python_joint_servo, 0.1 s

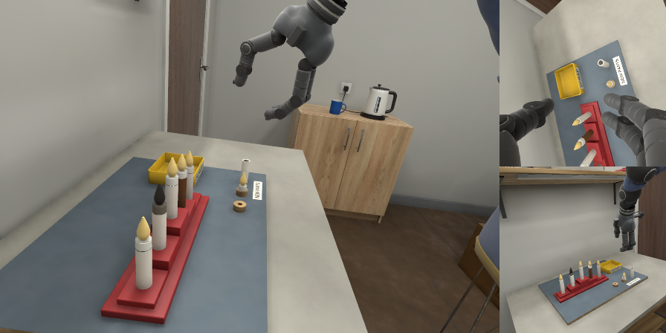R joints 147 10 -120 113 -70 17 15, 724 2 1105, 48 -21 -85, -85 13 -52, 70, tips 0 -53 177, 15 39 178, -15 39 178. Torso joints 502. Camera 606 588 1198, 19 -91 -38, -96 -25 12
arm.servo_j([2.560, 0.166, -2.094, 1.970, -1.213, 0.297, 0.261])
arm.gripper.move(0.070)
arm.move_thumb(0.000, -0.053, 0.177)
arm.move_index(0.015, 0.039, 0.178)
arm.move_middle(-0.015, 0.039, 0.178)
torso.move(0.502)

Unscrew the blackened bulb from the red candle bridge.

arm.servo_j([2.487, 0.165, -2.031, 1.883, -1.166, 0.320, 0.455])
arm.gripper.move(0.049)
arm.move_thumb(0.000, -0.041, 0.177)
arm.move_index(0.015, 0.027, 0.178)
arm.move_middle(-0.015, 0.027, 0.178)
